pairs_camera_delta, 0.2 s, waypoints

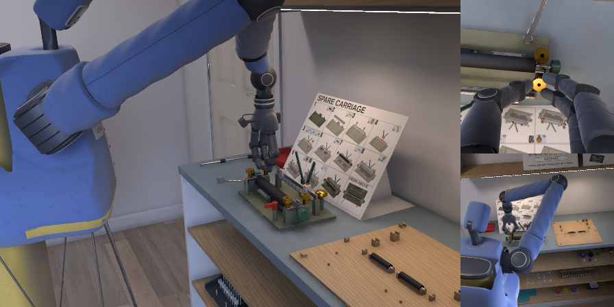R 110 30 1557, 5 95 31, -38 -27 89, 13, tips 0 -18 176, 15 18 178, -15 17 177. Base. Camera 597, -5 -95 -30

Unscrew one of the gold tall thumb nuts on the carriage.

position x=+1 y=+0 z=+1 rotation rx=-2.3 ry=-43.6 rz=-14.0 grip=-13 thumb thumb_x=+0 thumb_y=+7 thumb_z=-2 index index_x=+0 index_y=-5 index_z=-2 middle middle_x=+0 middle_y=-4 middle_z=-1 | base forward=+0 left=+1 turn_left=+0.0
